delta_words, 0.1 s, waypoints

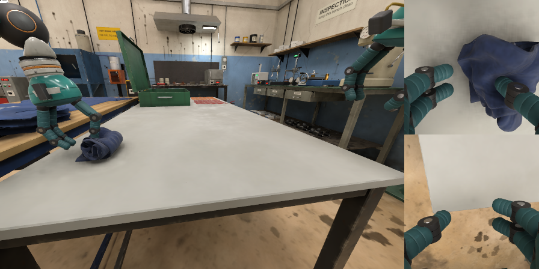R 339 28 293, 0 98 18, -18 -18 97, 44, tips 0 -31 146, 12 30 146, -12 30 147. L -306 134 336, 16 99 3, 96 -16 21, 44, tips 0 34 145, 12 -27 147, -12 -27 147. Base. Head 0 20. Camera 174, 0 34 94, 100 0 0

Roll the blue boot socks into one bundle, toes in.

R right 0 open 1t500500500i500501500m500500500 L up 8 near 1 tipnear 1 tipleft 2 open 4t500501500i500498500m500498500 B500500500 E500500
